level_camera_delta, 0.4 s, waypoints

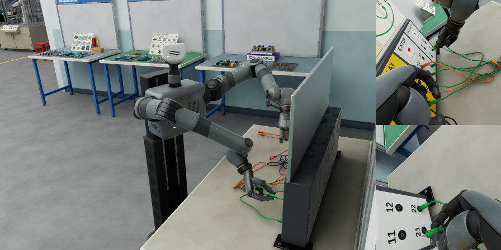R 282 808 1161, 88 28 -38, -46 70 -55, 0, tips 16 39 123, 25 60 125, 6 45 122, -14 43 57. L 407 731 1483, 0 100 -1, 17 1 99, 15, tips 17 -25 107, 26 -67 109, 6 -44 75, -13 -40 66. Base. Camera 921, -2 39 92, 100 6 0

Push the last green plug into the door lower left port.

R496551477500500500500t505529486i499482493m500490494r500499500 L500500500501499500501t501500501i500501500m500500500r500500500
